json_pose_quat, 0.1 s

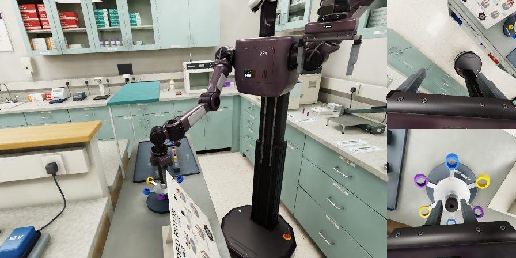R 623 -176 134, 0 0 -100, 17 99 0, 37. L 421 355 608, 0 0 -100, 0 -100 0, 110. Base. Camera 1098 518 684, -66 -66 -36, -70 72 -5
{"right": {"position": [0.623, -0.176, 0.134], "rotation": [0.002, -0.086, -0.996, 0.001], "gripper": 0.037}, "left": {"position": [0.421, 0.355, 0.608], "rotation": [0.001, 1.000, 0.000, -0.001], "gripper": 0.110}, "base": [0.000, 0.000, 0.000]}

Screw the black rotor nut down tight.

{"right": {"position": [0.624, -0.176, 0.134], "rotation": [0.002, 0.006, -1.000, 0.001]}, "left": {"rotation": [0.000, 1.000, 0.000, 0.000]}}
